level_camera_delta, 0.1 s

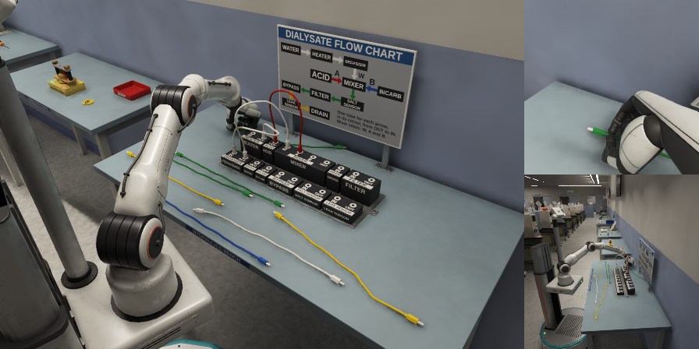R -143 834 1526, -27 94 22, 71 4 71, 0, tips 25 55 156, 26 77 158, 9 61 105, -14 57 94, -30 55 85. Base. Camera 836, -3 57 82, 100 5 0

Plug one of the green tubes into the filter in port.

R500477500500500500501t501515492i502486491m500500495r500501496l501500496 B500500500
